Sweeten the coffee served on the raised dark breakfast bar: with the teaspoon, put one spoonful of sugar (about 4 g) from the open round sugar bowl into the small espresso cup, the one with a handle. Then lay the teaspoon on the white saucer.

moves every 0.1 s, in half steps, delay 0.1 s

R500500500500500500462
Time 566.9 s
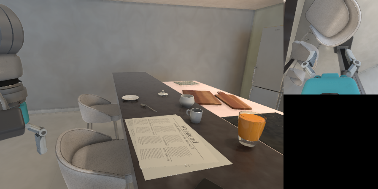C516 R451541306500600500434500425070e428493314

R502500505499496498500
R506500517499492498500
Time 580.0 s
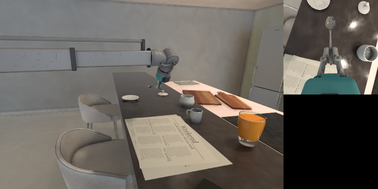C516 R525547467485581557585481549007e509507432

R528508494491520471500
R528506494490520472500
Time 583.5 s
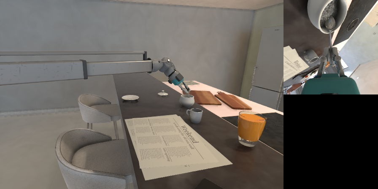C516 R567555474566571477573445541007e512520474

R497508499507496506500
R499514498515492509500
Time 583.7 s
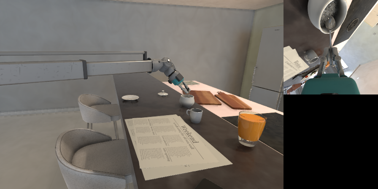C516 R567555474566572478573446541007e512520474

R501518502521490512500
R501518506523492516500
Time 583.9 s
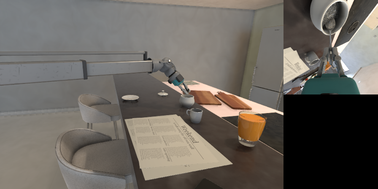C516 R567557474563576486574446540007e514520469

R500518511524496515500
R499516512524498514500
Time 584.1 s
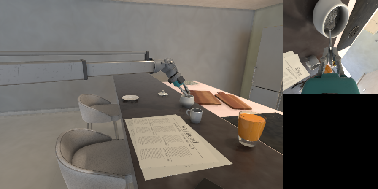C516 R567559475559581494576447537007e516520467

R496512511525502513500
R498508505525506513500
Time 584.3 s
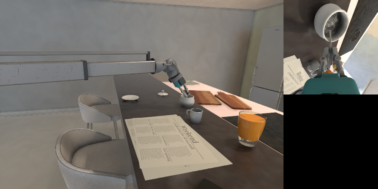C516 R567560476556583500578447534007e517520466

R502506499527508512500
R504502494526508510500
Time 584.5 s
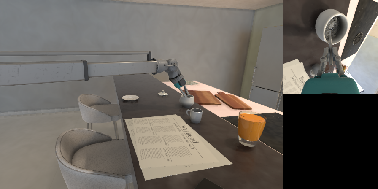C516 R566561477552585507581448527007e518520463

R504500489526510510500
R501500488526512510500
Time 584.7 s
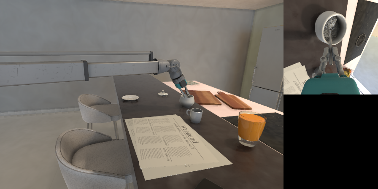C516 R567562476549586514584449519007e520520460

R501500488525512513500
R501500487524510515500
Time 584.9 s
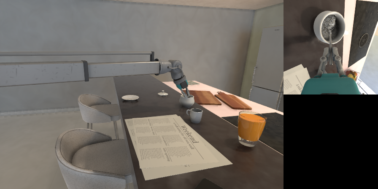C516 R567562475546586522587451508007e522520454

R502500484523510516500
R502498484523510516500
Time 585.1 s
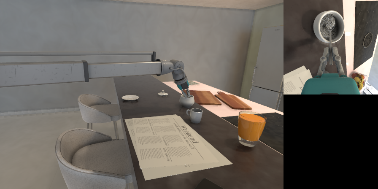C516 R567562474543586527589455502007e523520452

R499496487523508518500
R498494486523506518500
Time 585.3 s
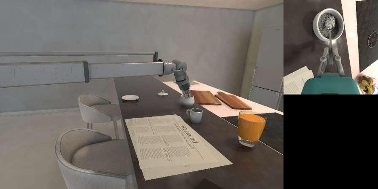C516 R567562472539586533592460495007e525520448

R500492485523506518500
R499490487523506518500
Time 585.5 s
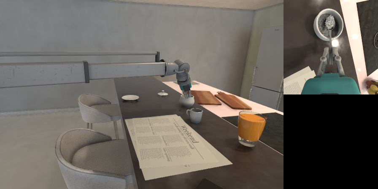C516 R567561470533585541594469488007e528520441

R498490490525508517500
R496488491525508517500
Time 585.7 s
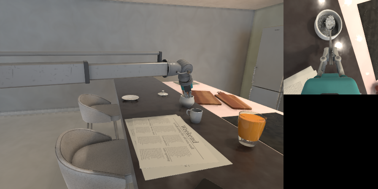C516 R567560469530583546596475485007e529520439

R494484492523508516500
R493482494523508516500
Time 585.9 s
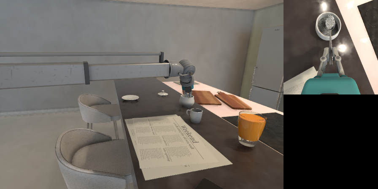C516 R566559468525580555596485478007e531520433

R493482494523506516500
R495486494518504511500
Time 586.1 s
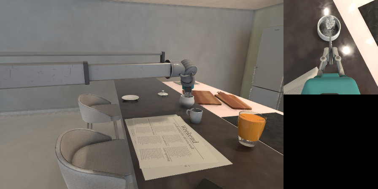C516 R566557467523577559596490475007e531520432

R498490496512504508500
hold
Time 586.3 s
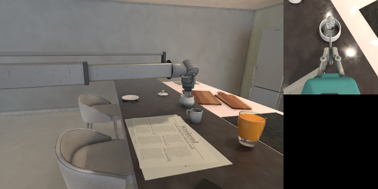C516 R565556467520574564596497473007e532520429

R498498501
hold
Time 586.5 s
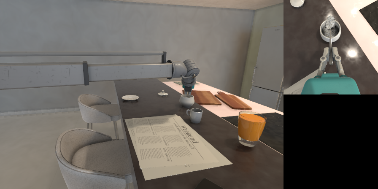C516 R565555467520573566596499472007e532520428

hold
R499500494
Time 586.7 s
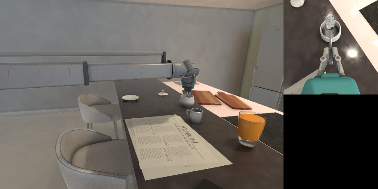C516 R565555467520573566596499472007e532520428

R499500487
R498500472
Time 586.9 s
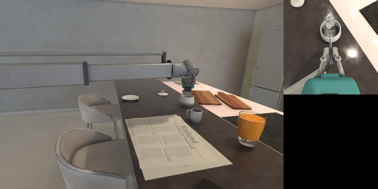C516 R565555466520573566596499472007e531520427

R498500461
R495500445
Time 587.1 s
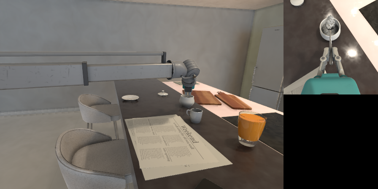C516 R565555462520573566596499472007e531520423

R494500433503500501500
R494498424
